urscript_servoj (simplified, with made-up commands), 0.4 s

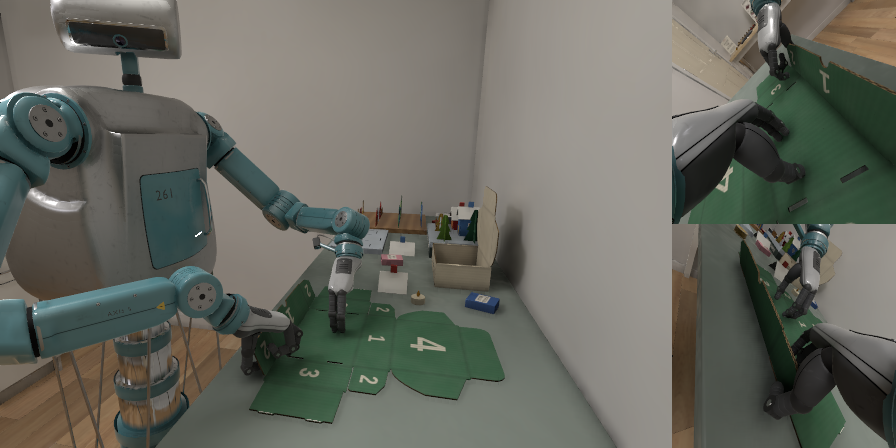R joints 18 46 -46 117 36 -46 7, 394 -137 8, 10 10 -99, 70 70 14, 28, tips 16 18 106, 16 77 107, 6 44 74. L joints 45 16 -47 77 66 -71 -50, 477 41 18, 1 0 -100, -8 100 0, 51, tips 15 -13 125, 21 -80 125, 4 -80 125. Torso joints 368. Base. Camera 627 -704 412, -20 95 -23, 98 21 1
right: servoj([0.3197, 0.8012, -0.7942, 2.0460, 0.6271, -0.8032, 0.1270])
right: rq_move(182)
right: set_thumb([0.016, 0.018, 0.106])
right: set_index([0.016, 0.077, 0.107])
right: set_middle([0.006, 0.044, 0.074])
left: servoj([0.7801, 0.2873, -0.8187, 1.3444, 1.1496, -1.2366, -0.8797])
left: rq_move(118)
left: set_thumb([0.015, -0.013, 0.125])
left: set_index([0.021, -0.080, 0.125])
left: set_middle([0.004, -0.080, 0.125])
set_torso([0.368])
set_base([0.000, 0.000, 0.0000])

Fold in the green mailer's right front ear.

right: servoj([0.5027, 0.8140, -0.9071, 1.9262, 0.9453, -0.7625, -0.1747])
right: set_thumb([0.016, 0.017, 0.106])
left: servoj([0.7541, 0.2832, -0.8227, 1.3070, 1.1513, -1.2094, -0.9097])
left: rq_move(157)
left: set_thumb([0.023, -0.021, 0.125])
left: set_index([0.020, -0.079, 0.126])
left: set_middle([0.005, -0.080, 0.126])
set_torso([0.367])
